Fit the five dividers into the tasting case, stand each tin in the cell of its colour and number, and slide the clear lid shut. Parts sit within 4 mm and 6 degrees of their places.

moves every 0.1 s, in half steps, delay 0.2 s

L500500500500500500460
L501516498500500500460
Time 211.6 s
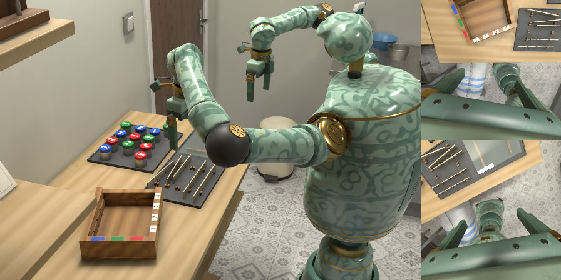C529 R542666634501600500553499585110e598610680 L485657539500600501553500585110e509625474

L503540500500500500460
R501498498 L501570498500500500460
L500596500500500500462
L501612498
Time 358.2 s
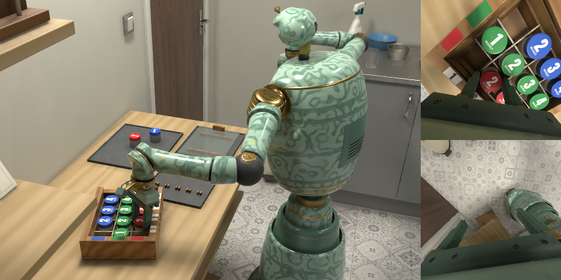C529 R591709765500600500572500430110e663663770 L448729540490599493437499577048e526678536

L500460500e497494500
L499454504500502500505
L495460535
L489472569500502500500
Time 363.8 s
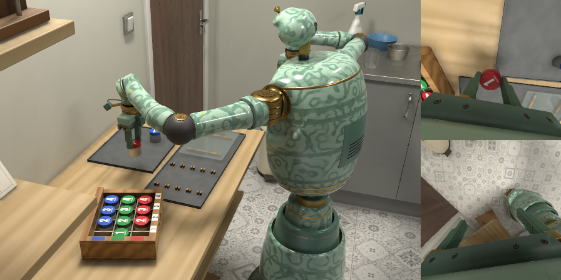C529 R591709765500600500572500430110e663663770 L434711624500600501548499588043e480666568

L518502385500562500500
L517500386500562500500e562502445
L518500388498562499500e562508450
L518502388500562500500e561510457
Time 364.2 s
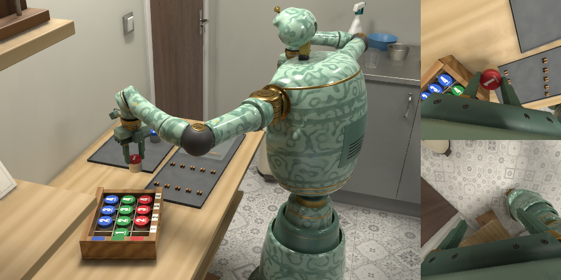C529 R591709765500600500572500430110e663663770 L438711599500600501583500556043e493665552

L518502388500564500500e559510463
L519500386500564500500e553514471
L517500389500562500500e545522477
L517502389499562502500
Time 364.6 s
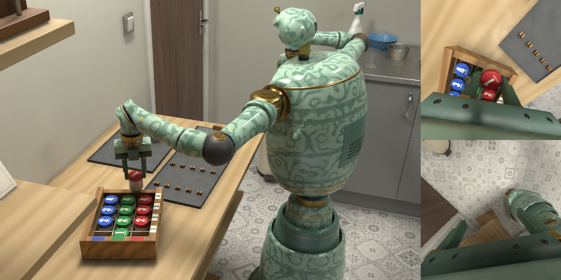C529 R591709765500600500572500430110e663664770 L441712574499600501599501511043e507668542

L518502388499564502500
L517500389500562500500
L516500393500560500500e511526496
L513500409499552502500e503524503
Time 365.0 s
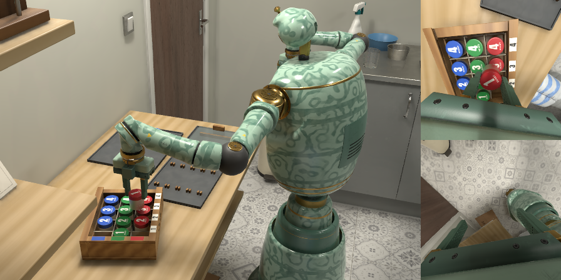C529 R591709765500600500572500430110e663663770 L445712549499600501593501464043e516672538

L508500434499538502500e500516503
L505498463499522502500e499508502
L502498486e499506502
hold
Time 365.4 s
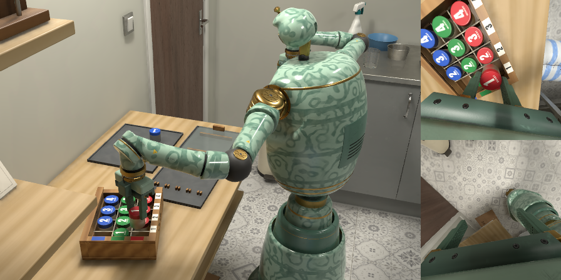C529 R591709765500600500572500430110e663664770 L448712529499600501573502432043e518677538

hold
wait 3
L499498502
hold
hold
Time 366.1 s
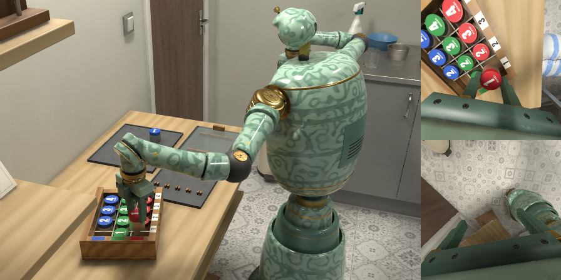C529 R591709765500600500572500430110e663664770 L448712527499600501571502429043e517678538

hold
L504516501
L506534499498500499500
L504546501
